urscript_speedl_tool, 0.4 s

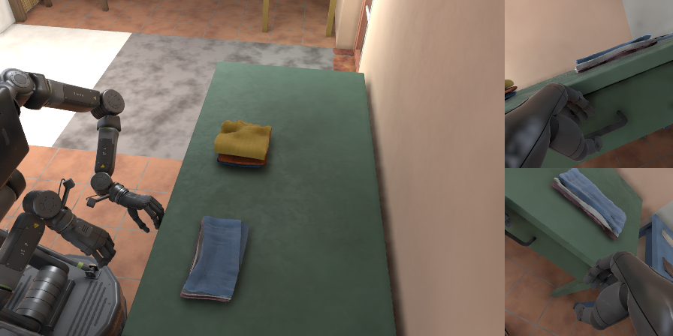R -404 1003 722, -9 100 0, 99 9 -12, 34, tips 15 22 124, 21 72 125, 4 71 125, -12 72 121, -28 73 109. L -309 1145 933, 48 75 -45, -81 58 11, 33, tips 15 -23 124, 21 -71 125, 4 -71 125, -13 -71 122, -27 -73 109. Base. Camera 1878, 1 68 73, 100 -2 0

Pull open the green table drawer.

speedl(in_tool([0.000, 0.000, 0.000, 0.00, 0.00, 0.00]), a=5) # right
rq_move(163) # right
set_thumb([0.000, 0.000, 0.000]) # right
set_index([0.000, 0.000, 0.000]) # right
set_middle([0.000, 0.000, 0.000]) # right
set_ring([0.000, 0.000, 0.000]) # right
set_little([0.000, 0.000, 0.000]) # right
speedl(in_tool([0.001, 0.001, 0.081, 0.02, 0.00, -0.03]), a=5) # left
rq_move(166) # left
set_thumb([0.000, 0.000, 0.000]) # left
set_index([0.000, 0.000, 0.000]) # left
set_middle([0.000, 0.000, 0.000]) # left
set_ring([0.000, 0.000, 0.000]) # left
set_little([0.000, 0.000, 0.000]) # left
set_base([0.000, 0.000, 0.000])
